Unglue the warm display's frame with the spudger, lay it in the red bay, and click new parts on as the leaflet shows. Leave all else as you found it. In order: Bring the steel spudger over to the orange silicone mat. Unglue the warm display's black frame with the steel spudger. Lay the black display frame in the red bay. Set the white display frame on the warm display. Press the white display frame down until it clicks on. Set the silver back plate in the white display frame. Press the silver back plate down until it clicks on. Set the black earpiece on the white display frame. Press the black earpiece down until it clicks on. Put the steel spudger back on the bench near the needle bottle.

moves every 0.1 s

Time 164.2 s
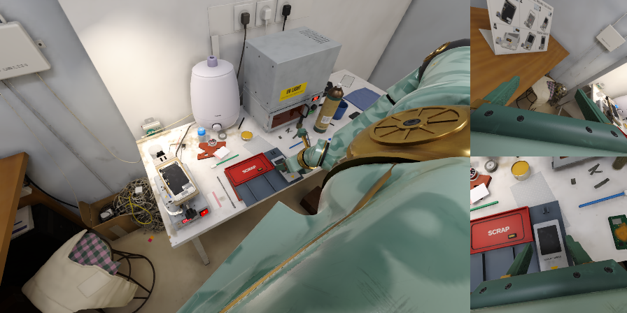C551 R546654367475584548588500547065e593543334 L384603184438541567557464574110e401510141 E454551

hold
hold
hold
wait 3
R501504499
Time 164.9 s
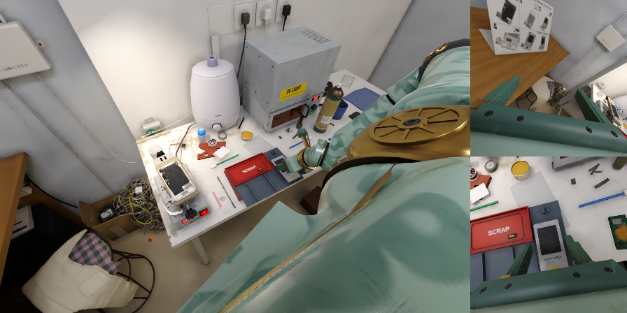C551 R546654367475584548588500547065e593543334 L384603184438541567557464574110e401510141 E454551

R501509499
R501510499
R501507500
hold
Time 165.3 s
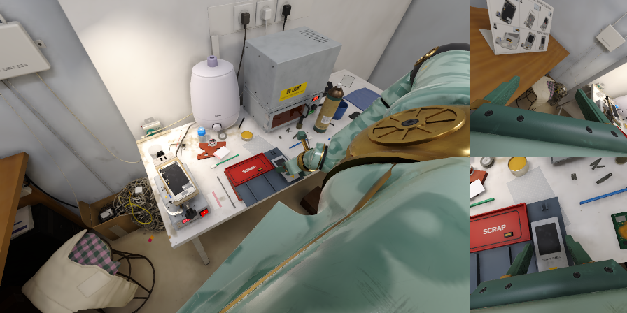C551 R547657367475584548588500547065e591546335 L384603184438541567557464574110e401510141 E454551

hold
R500500500
R500500500500500500486
hold
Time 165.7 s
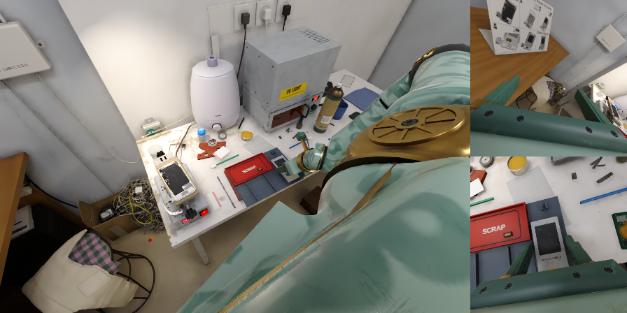C551 R546658367475584548588500547057e591546335 L384603184438541567557464574110e401510141 E454551

hold
hold
R500499500500500500493
hold
R500500500500500500504
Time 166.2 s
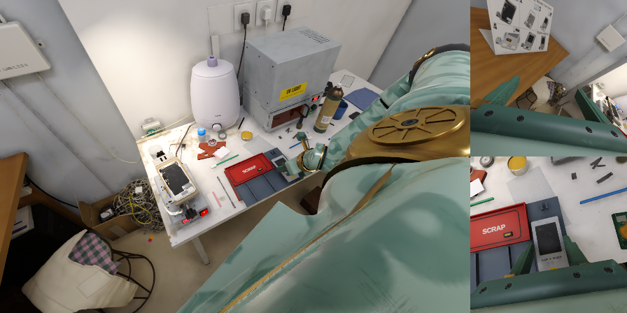C551 R547657367475584548588500547057e591546335 L384603184438541567557464574110e401510141 E454551

hold
hold
hold
hold
hold
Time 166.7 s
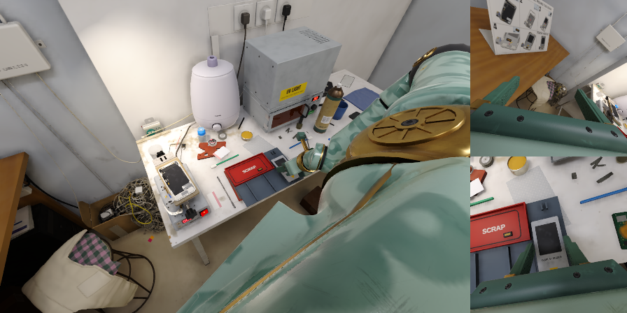C551 R546658367475584548588500547057e591546335 L384603184438541567557464574110e401510141 E454551

hold
hold
hold
hold
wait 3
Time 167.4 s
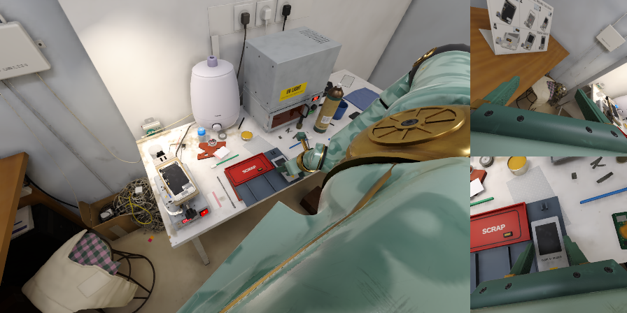C551 R546658367475584548588500547057e591546335 L384603184438541567557464574110e401510141 E454551

hold
hold
hold
hold
hold
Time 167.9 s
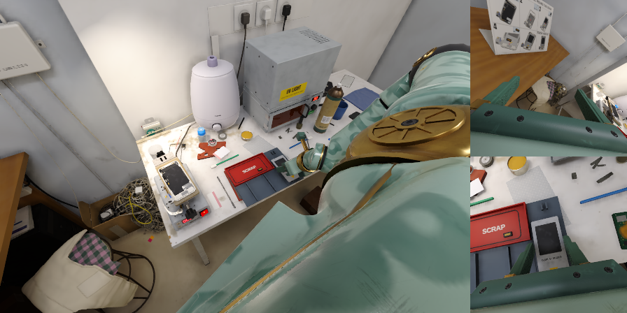C551 R546658367475584548588500547057e591546335 L384603184438541567557464574110e401510141 E454551

R499490500
R496480499
R484473496
R471472492500499500500
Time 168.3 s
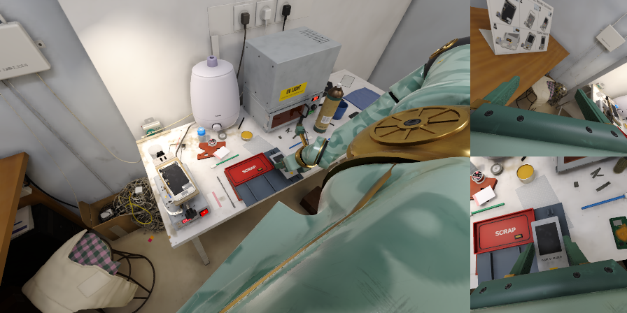C551 R542649366475584548588500547057e594542333 L384603184438540567557465574110e401510141 E454551

R461471490
R456472489500499500500
R454472488
R454473488500498501500
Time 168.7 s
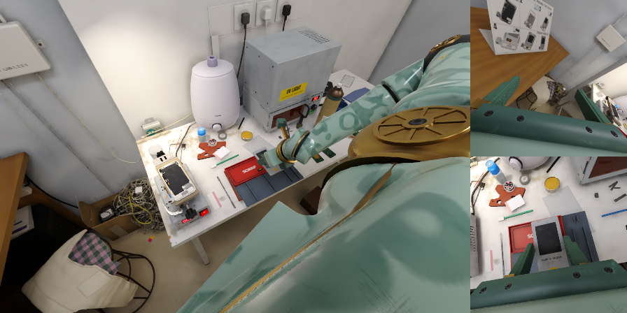C551 R527639362474584548588500548057e593542334 L384603184438540567557464574110e401510141 E454551

R453475488
R452478487500498500500e475511518
R451482487
R451485488500498500500
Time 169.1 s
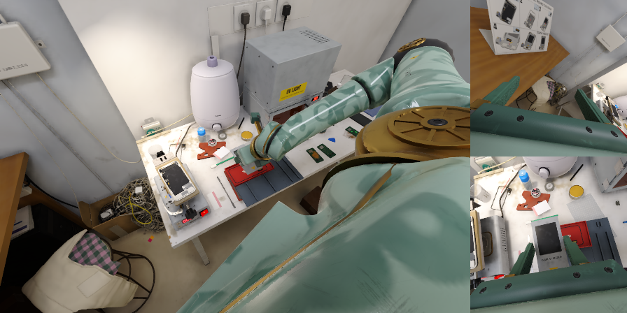C551 R507629356473584547587500550057e583546341 L384603184438540567557465574110e401510141 E454551

R451490486
R449492486500498500500
R448495486500498500500
R447498486500497501500e445512513
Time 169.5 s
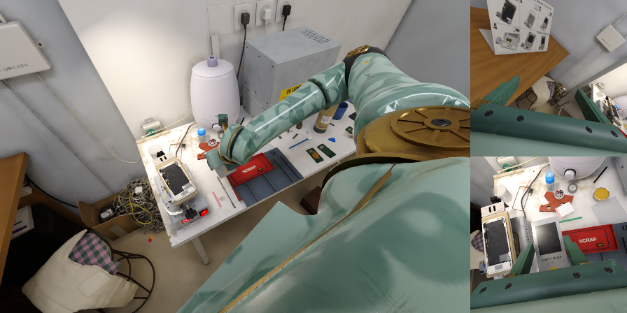C551 R483626350472584546585500553057e564553349 L384603184438541567557465574110e401510141 E454551

R447500486500497501500
R447501485
R447501485500498500500
R449501486500497500500
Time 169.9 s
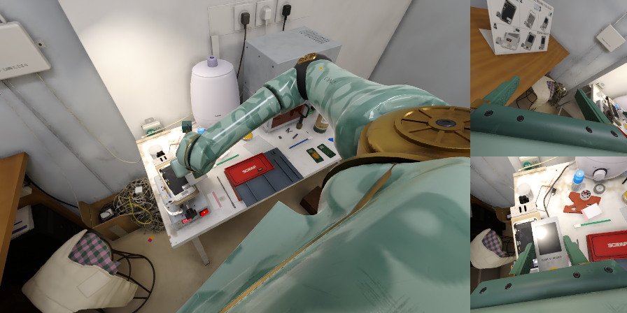C551 R460626344470584545583500556057e541557351 L384603184438541567557465574110e401510141 E454551

R459503488
R472506491500498501500
R486511495
R495513498
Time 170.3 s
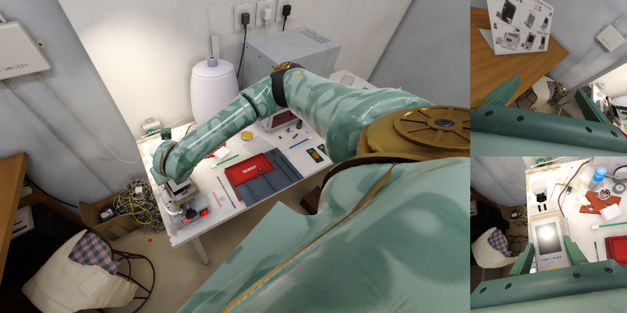C551 R450630341469584544582500557057e528561349 L384603184438541567557464574110e401510141 E454551

R500509500
R501504500
hold
hold
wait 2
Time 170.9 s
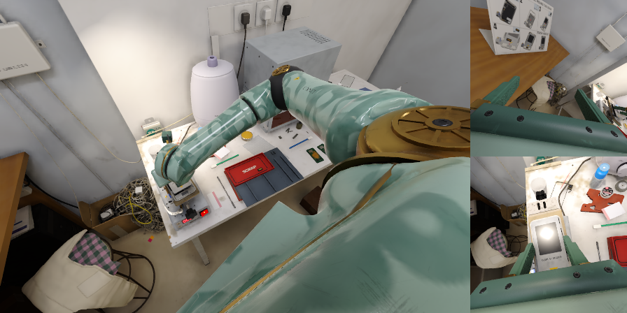C551 R450632341468584544582500557057e528562349 L384603184438541567557464574110e401510141 E454551

hold
hold
hold
hold
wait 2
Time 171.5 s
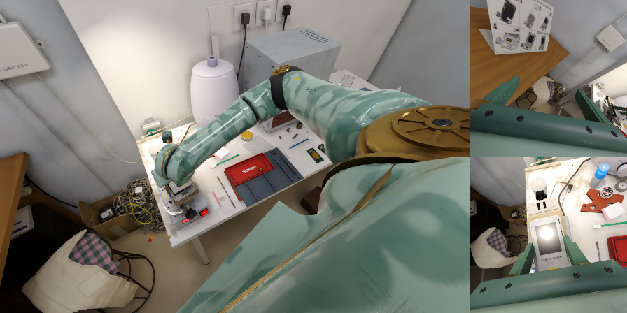C551 R450632341468584544582500557057e528562349 L384603184438541567557464574110e401510141 E454551

hold
hold
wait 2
R500502500
R500505500
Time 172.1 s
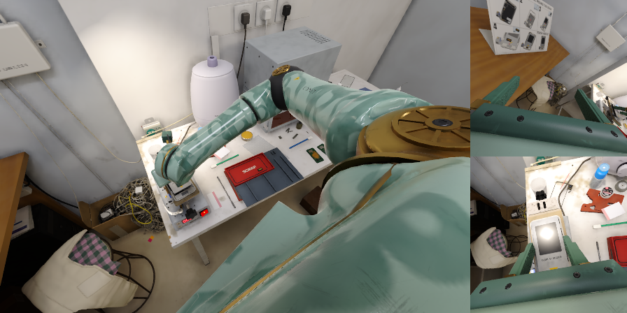C551 R450632341468584544582500557057e528562349 L384603184438541567557464574110e401510141 E454551

R500506500
R500505500
hold
R500500499500500500510
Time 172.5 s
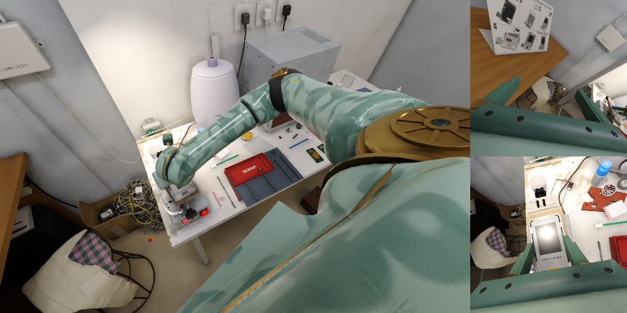C551 R450634341468584544582500557057e527564348 L384603184438541567557464574110e401510141 E454551

R501499500500500500509
hold
R500500500
hold
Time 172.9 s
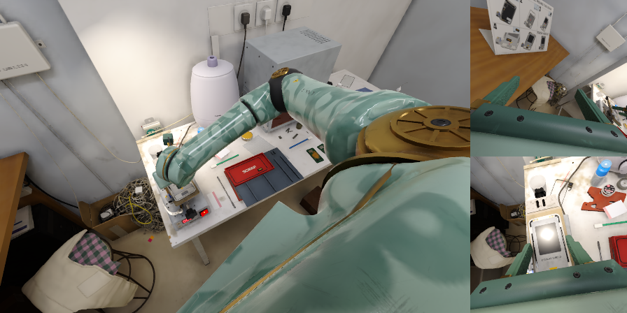C551 R450634341468584544582500557066e528563348 L384603184438541567557464574110e401510141 E454551

hold
hold
hold
hold
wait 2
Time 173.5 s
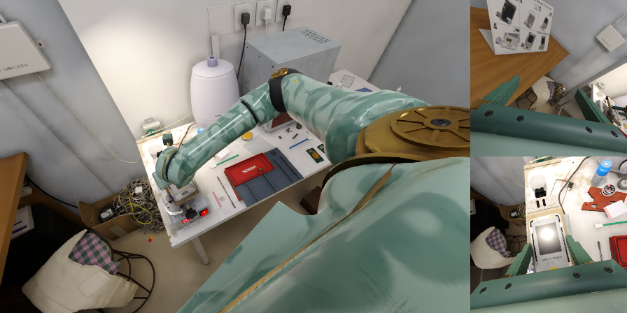C551 R450634341468584544582500557066e527564348 L384603184438541567557464574110e401510141 E454551

hold
hold
hold
hold
R501495500
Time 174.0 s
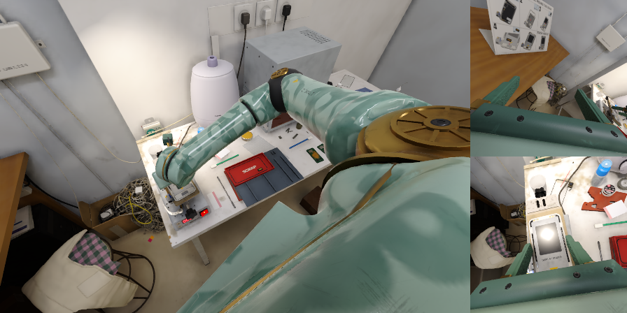C551 R450634341468584544582500557066e527564348 L384603184438541567557464574110e401510141 E454551

R500492500
R499493502
R499497503500500499470
hold
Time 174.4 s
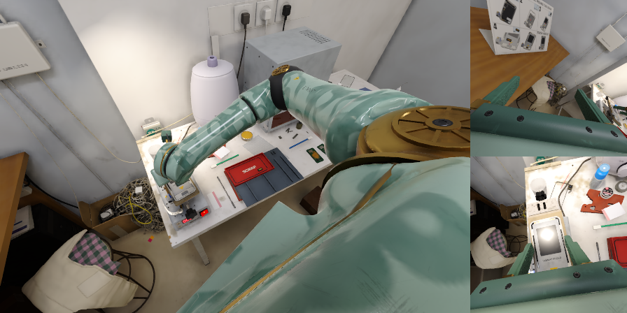C551 R450632342469584544582500557046e528562349 L384603184438541567557464574110e401510141 E454551

hold
R500502500
R500504500
R500506500
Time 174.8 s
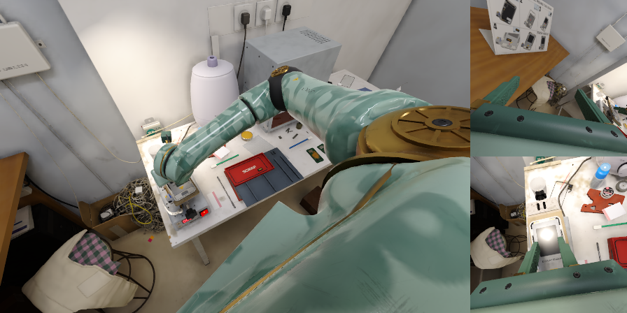C551 R449633342469584544582500557036e527563349 L384603184438541567557464574110e401510141 E454551

R501507499
R501508499
R501507500
R501508500
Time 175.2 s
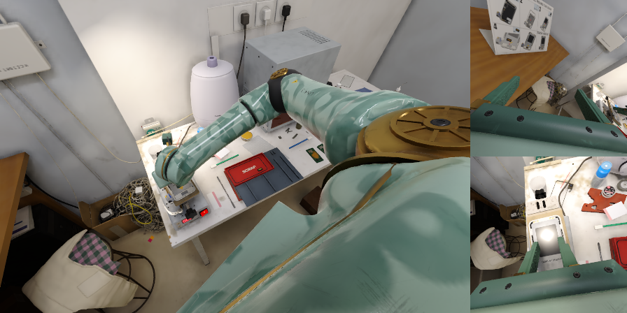C551 R449634342468584545582500557036e527564349 L384603184438540567557464574110e401511141 E454551

hold
hold
hold
hold
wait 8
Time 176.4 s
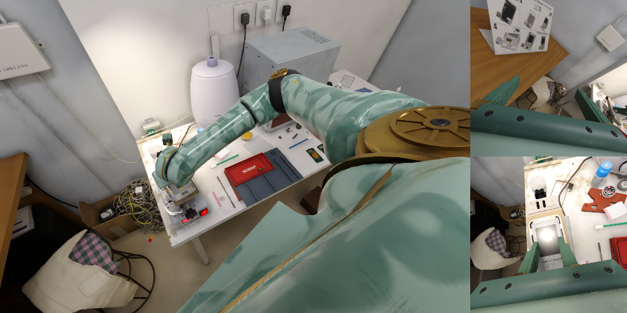C551 R449635342468584545582500557036e527564349 L384603184438540567557464574110e401511141 E454551

hold
hold
hold
hold
hold
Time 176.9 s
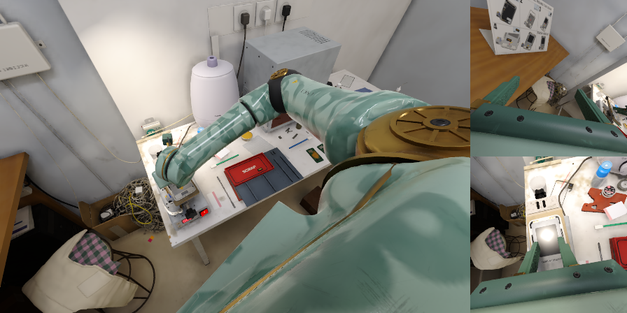C551 R449635342468584545582500557036e527564349 L384603184438540567557464574110e401511141 E454551

hold
R501498500
R504490501
R516487506500501500500
R530489511500502500497
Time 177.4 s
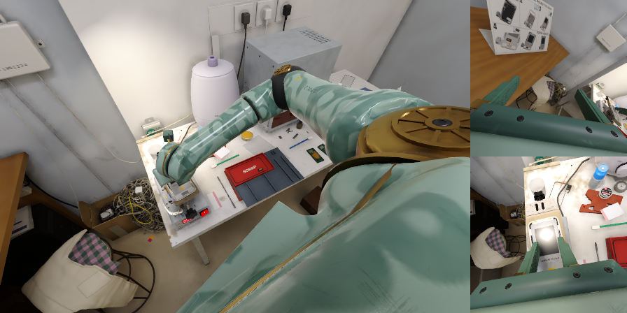C551 R452631342469584545582500557036e530562349 L384603184438541567557464574110e401510141 E454551

R542494515500502500500
R548498517500502500497
R550501517500503500500
R550503517500503500500e547487498
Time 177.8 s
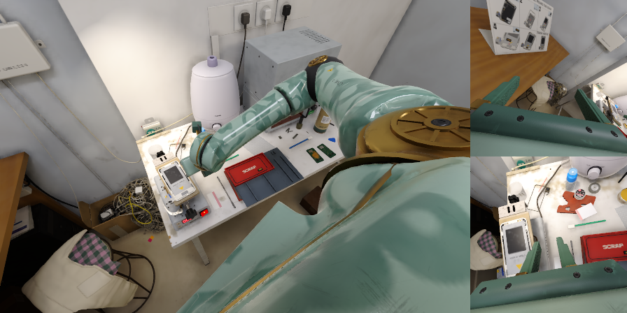C551 R471630349470584546584500554032e549558351 L384603184438540567557464574110e401510141 E454551

R549505517
R547508517500502500500
R547513516500502499500
R546516516500502499500
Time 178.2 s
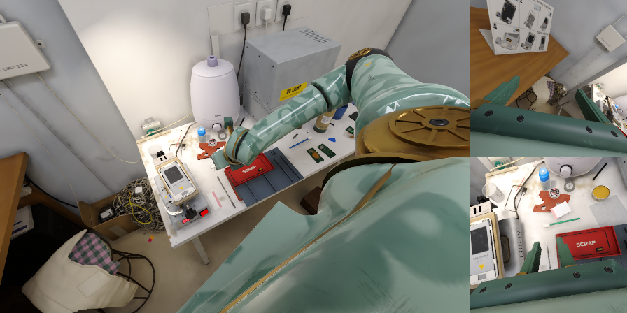C551 R488633355471584546585500552032e568553348 L384603184438540567557464574110e401510141 E454551

R545519516
R544523515500501500500
R544526515500501500500
R542526514
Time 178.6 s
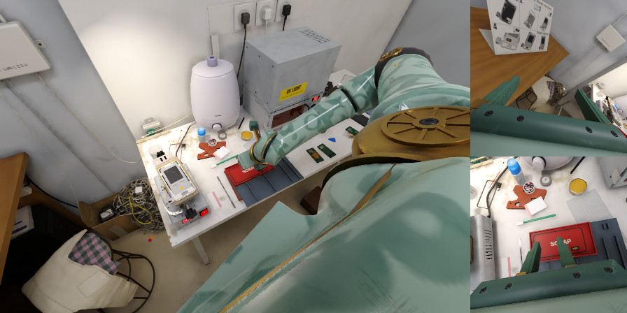C551 R509643363473584547586500550032e580551342 L384603184438540567557464574110e401510141 E454551

R538524512500501500500
R530520510
R518518506
R508515502
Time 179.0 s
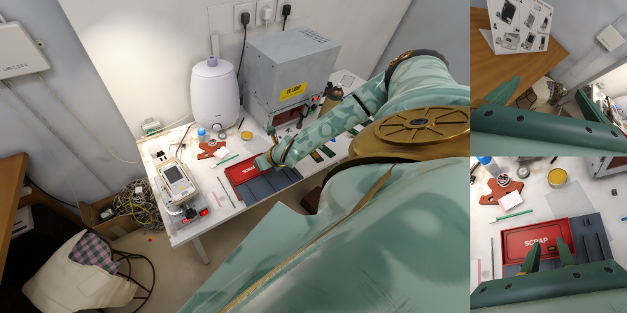C551 R522652367473584547587500549032e583551340 L384603184438540567557464574110e401510141 E454551

R502509500
hold
hold
R500500500
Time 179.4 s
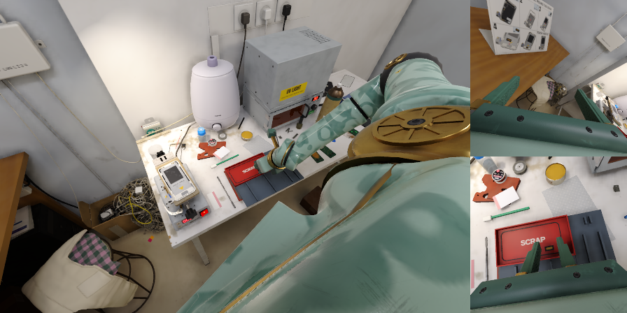C551 R522654367473584547587500550032e582552341 L384603184438541567557464574110e401510141 E454551

hold
hold
hold
hold
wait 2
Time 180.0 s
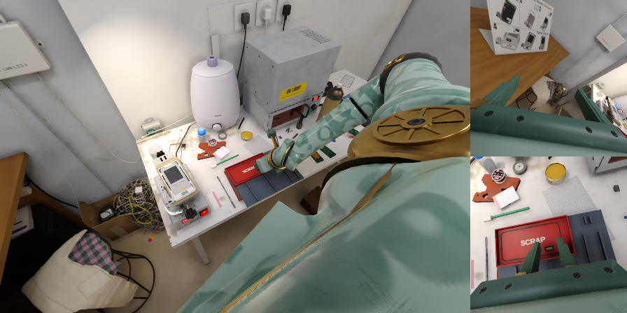C551 R522655367473584547587500550032e582552341 L384603184438541567557464574110e401510141 E454551

hold
hold
hold
hold
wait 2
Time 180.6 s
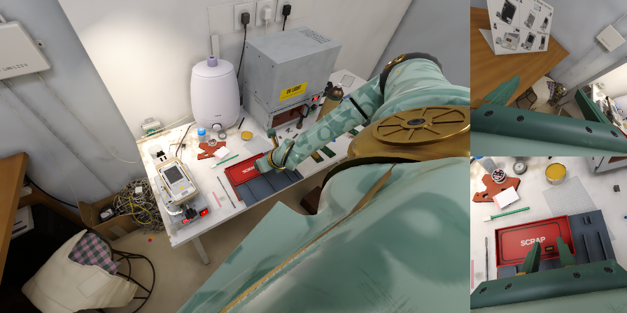C551 R522655367473584547587500550032e582552341 L384603184438541567557464574110e401510141 E454551

R500505499
R499509498
R500510498500501500500
R500507499
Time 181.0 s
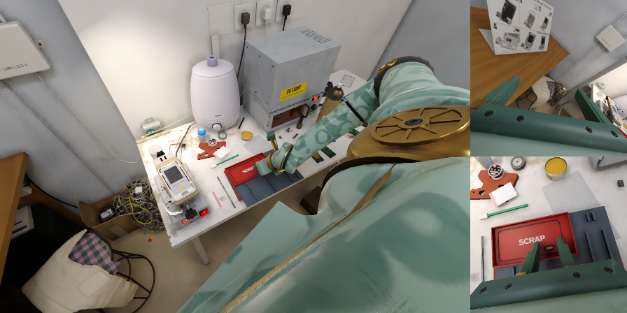C551 R522658367474584548587500549032e581554341 L384603184438541567557464574110e401510141 E454551

hold
hold
R500500500
R500500500500500500481
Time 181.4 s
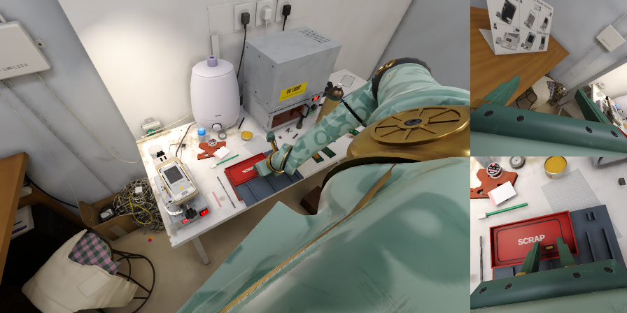C551 R522659367474584548587500549027e580555341 L384603184438541567557464574110e401510141 E454551

hold
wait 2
R500500500500500500493
hold
R500500500500500500504
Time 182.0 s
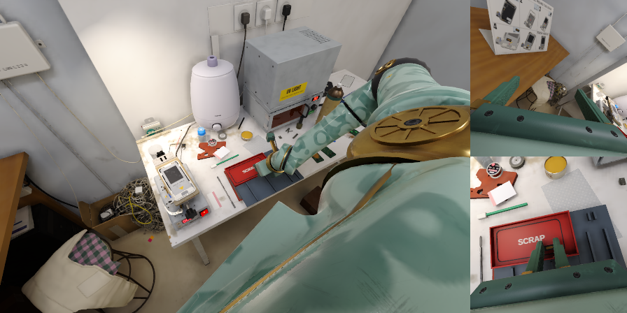C551 R522659367474584548587500549019e580555341 L384603184438541567557464574110e401510141 E454551

hold
hold
hold
hold
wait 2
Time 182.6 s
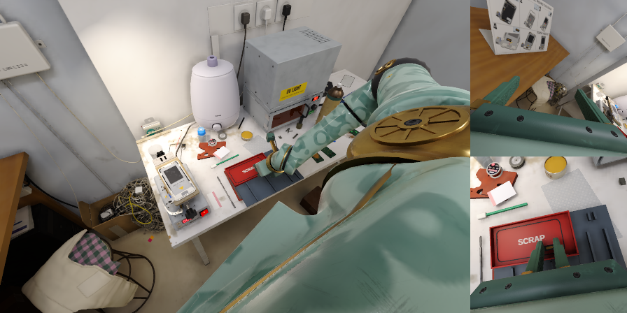C551 R522659367474584548587500549019e580555341 L384603184438541567557464574110e401510141 E454551

hold
hold
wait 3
R500490499
R498480498
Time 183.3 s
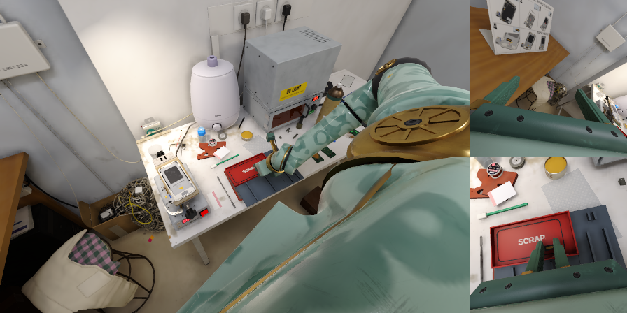C551 R522657367474584548587500549019e581554341 L384603184438541567557464574110e401510141 E454551

R488472493
R477469487500499500500
R469468482
R465468479500499500500e490497507
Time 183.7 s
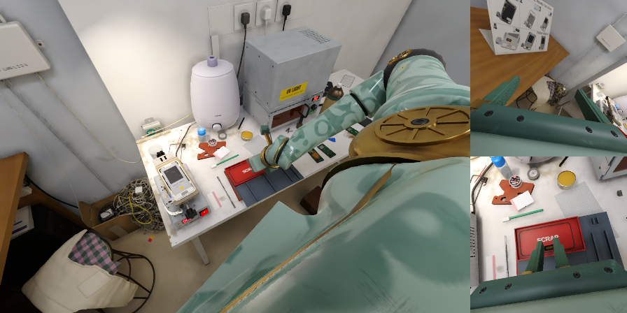C551 R514645362473584547587500550019e582550341 L384603184438540567557464574110e401510141 E454551

R463467478
R463469477500499500500
R462473476500498500500
R460477476
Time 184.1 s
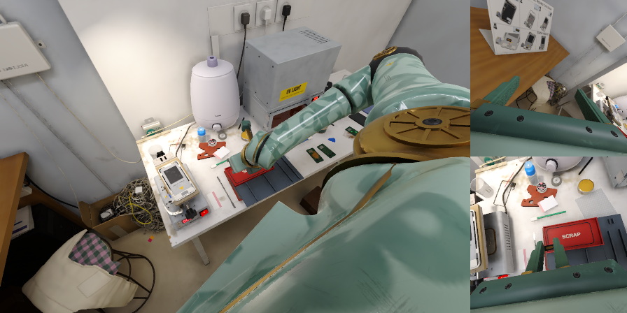C551 R498632352472584547586500551019e574552345 L384603184438540567557464574110e401511141 E454551

R459482476500499500500
R458487475500498500500e454512513
R456492473e448513511
R455496472500497500500e445515506
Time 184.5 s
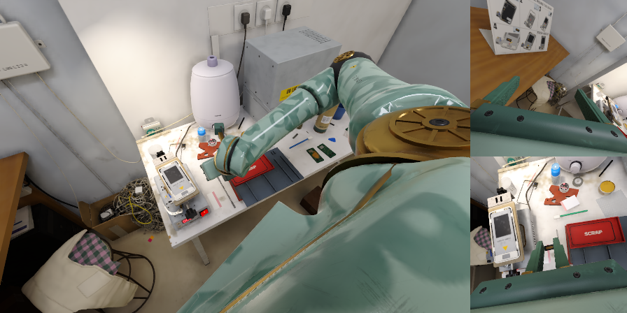C551 R481626341471584546585500553019e556556350 L384603184438541567557464574110e401510141 E454551

R455499471500497500500e445516501
R457502472500497501500e447515497
R463504477500498501500
R472505483
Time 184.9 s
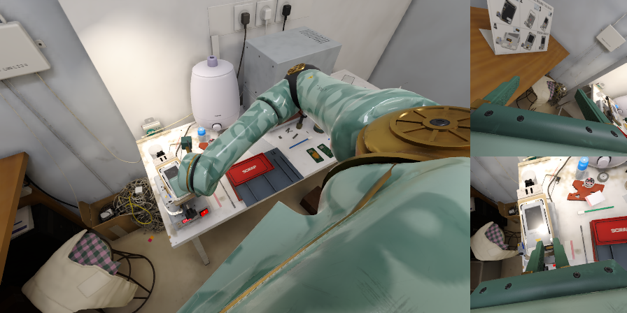C551 R463627330470584545583500556019e535563350 L384603184438541567557464574110e401510141 E454551

R485509490500499500500
R495513496
R500510499
hold
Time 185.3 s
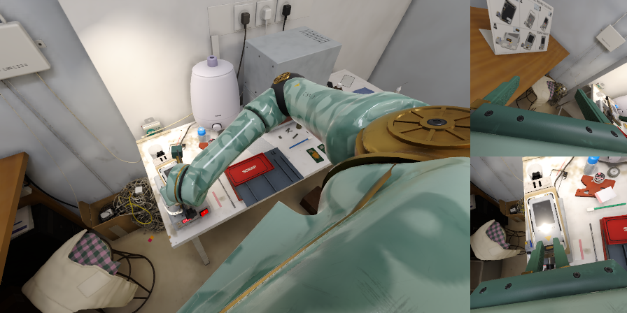C551 R459631328469584545582500557019e529566348 L384603184438541567557464574110e401510141 E454551

hold
hold
hold
hold
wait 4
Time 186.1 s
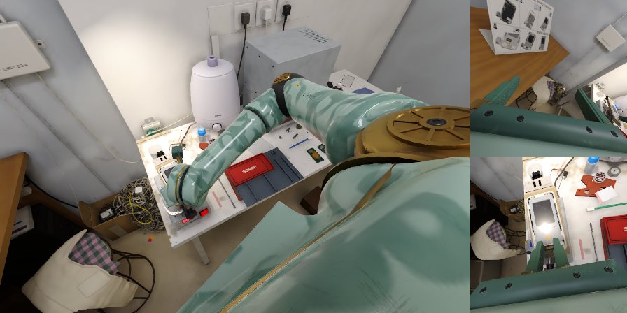C551 R459631328469584545582500557019e530566348 L384603184438541567557464574110e401510141 E454551

hold
hold
hold
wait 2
R500502500
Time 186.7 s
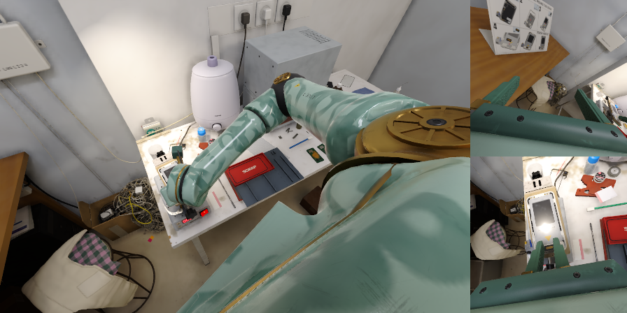C551 R459631328469584545582500557019e530566348 L384603184438541567557464574110e401510141 E454551

R500505500
R501506500
R501505500
hold
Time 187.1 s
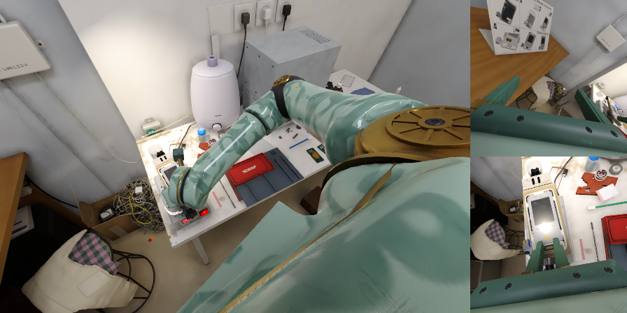C551 R459634328469584545582500557019e530567347 L384603184438541567557464574110e401510141 E454551

R500500500500500500510
hold
hold
hold
hold
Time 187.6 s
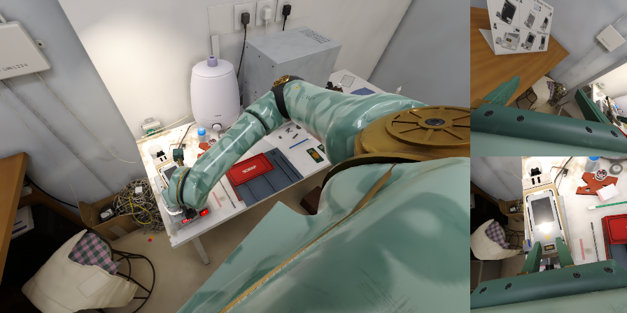C551 R459634328469584545582500557029e530567347 L384603184438541567557464574110e401510141 E454551

hold
hold
hold
hold
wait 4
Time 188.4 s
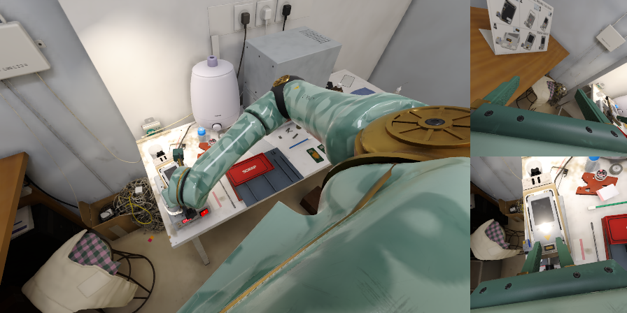C551 R459634328469584545582500557029e530567347 L384603184438541567557464574110e401510141 E454551

R500496500
R500492500
R500492501
R500495501500500500471
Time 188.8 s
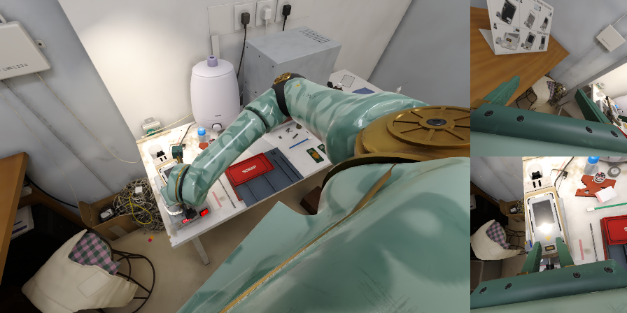C551 R459631328469584545582500557029e530566348 L384603184438541567557464574110e401510141 E454551

hold
R500501500
R500503500
R501504500
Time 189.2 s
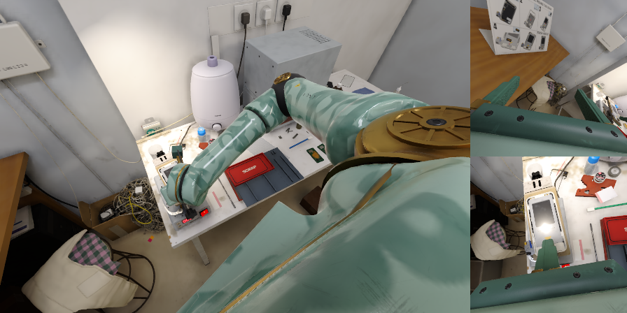C551 R459632328469584545582500557000e530566348 L384603184438541567557464574110e401510141 E454551

R501505500
R500506500
R500506500
R500505500
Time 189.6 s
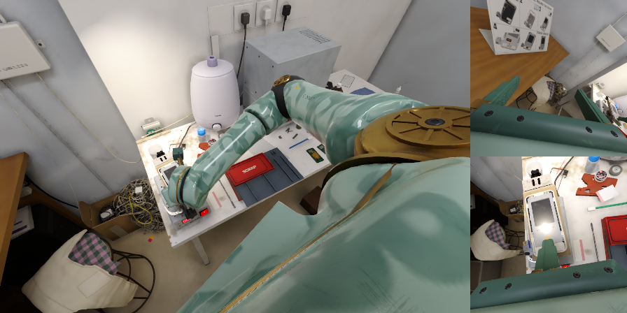C551 R459633328469584545582500557000e530567348 L384603184438540567557464574110e401510141 E454551

hold
hold
R500504500
hold
hold
